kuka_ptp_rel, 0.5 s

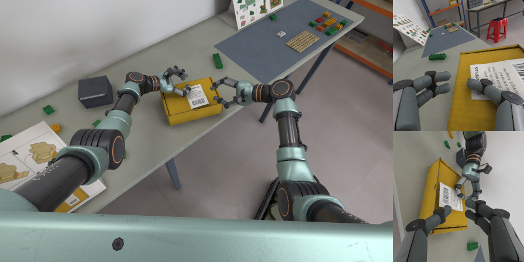R joints 20 2 80 62 -74 -46, 611 -56 145, 36 83 -43, 54 19 82, 24, tips 0 -21 146, 12 20 146, -12 19 147. L joints 41 0 36 70 -55 -19, 720 60 90, 50 -77 -40, -87 -41 -29, 26, tips 0 22 129, 12 -21 131, -12 -21 131. Torso joints 702. Base. Head 2 60. Camera 119 2 707, 50 2 -87, 3 -100 0

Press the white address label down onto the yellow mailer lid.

R: PTP_REL {A1 11.15, A2 -6.82, A3 -13.11, A4 -14.55, A5 4.97, A6 23.36}
R: GRIP(24.1)
L: PTP_REL {A1 0.08, A2 -0.10, A3 4.54, A4 -3.35, A5 -9.67, A6 13.37}
L: GRIP(26.2)
